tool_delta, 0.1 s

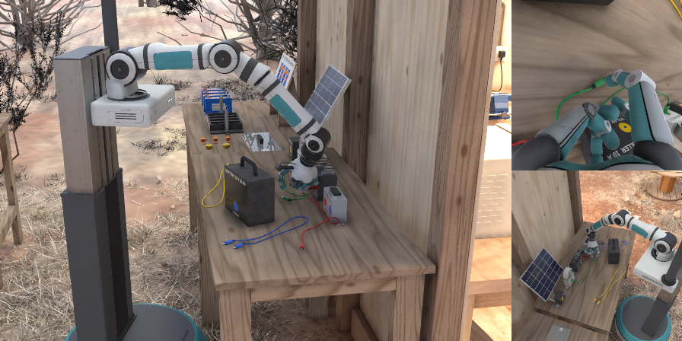R 125 849 2180, -31 87 40, 59 -16 79, 46, tips 0 32 91, 33 -11 146, 20 28 146, -16 22 108, 18 6 106. Base. Camera 897, 0 33 94, 100 1 0

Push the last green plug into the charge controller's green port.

R500500500500500500498t500496510i500500500m499500500r500500500l505502485
